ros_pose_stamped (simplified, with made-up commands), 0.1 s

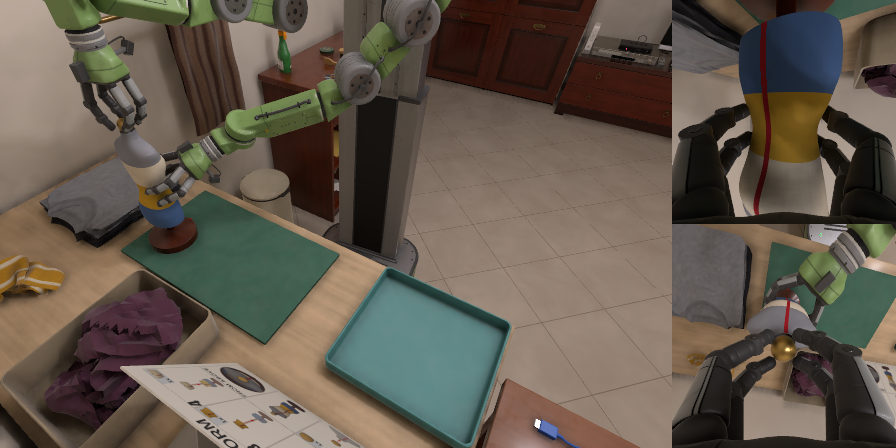R 565 -341 358, 0 0 -100, -12 99 0, 19, tips 18 -18 147, 18 17 146, -18 18 146, -18 -18 146. L 562 -339 185, 76 -55 -35, 59 81 0, 75, tips 19 46 146, 18 -45 146, -18 -44 147, -18 37 147. Base. Camera 1015 364 739, -65 -31 -69, -43 90 -1
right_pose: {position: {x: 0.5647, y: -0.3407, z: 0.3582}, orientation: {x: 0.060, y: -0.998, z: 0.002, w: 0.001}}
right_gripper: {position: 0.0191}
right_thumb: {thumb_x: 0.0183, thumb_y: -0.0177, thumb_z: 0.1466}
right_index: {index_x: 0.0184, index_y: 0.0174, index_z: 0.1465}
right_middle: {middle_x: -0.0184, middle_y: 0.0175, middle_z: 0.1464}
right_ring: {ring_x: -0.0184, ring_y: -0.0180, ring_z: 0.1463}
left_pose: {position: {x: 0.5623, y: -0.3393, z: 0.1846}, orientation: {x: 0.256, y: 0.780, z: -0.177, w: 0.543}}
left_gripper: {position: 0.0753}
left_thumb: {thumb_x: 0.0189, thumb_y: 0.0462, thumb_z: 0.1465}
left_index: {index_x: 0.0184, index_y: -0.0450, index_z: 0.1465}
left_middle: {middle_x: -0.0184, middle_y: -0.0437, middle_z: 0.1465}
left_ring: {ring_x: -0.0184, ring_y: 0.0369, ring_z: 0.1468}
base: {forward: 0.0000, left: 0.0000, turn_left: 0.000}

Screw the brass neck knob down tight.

right_pose: {position: {x: 0.5640, y: -0.3412, z: 0.3581}, orientation: {x: 0.282, y: -0.959, z: 0.002, w: 0.001}}
right_gripper: {position: 0.0188}
right_thumb: {thumb_x: 0.0180, thumb_y: -0.0181, thumb_z: 0.1472}
right_index: {index_x: 0.0184, index_y: 0.0173, index_z: 0.1468}
right_middle: {middle_x: -0.0184, middle_y: 0.0176, middle_z: 0.1464}
right_ring: {ring_x: -0.0184, ring_y: -0.0179, ring_z: 0.1464}
left_pose: {position: {x: 0.5624, y: -0.3388, z: 0.1843}, orientation: {x: 0.255, y: 0.779, z: -0.178, w: 0.544}}
left_gripper: {position: 0.0604}
left_thumb: {thumb_x: 0.0184, thumb_y: 0.0334, thumb_z: 0.1457}
left_index: {index_x: 0.0174, index_y: -0.0262, index_z: 0.1445}
left_middle: {middle_x: -0.0194, middle_y: -0.0246, middle_z: 0.1444}
left_ring: {ring_x: -0.0194, ring_y: 0.0187, ring_z: 0.1435}
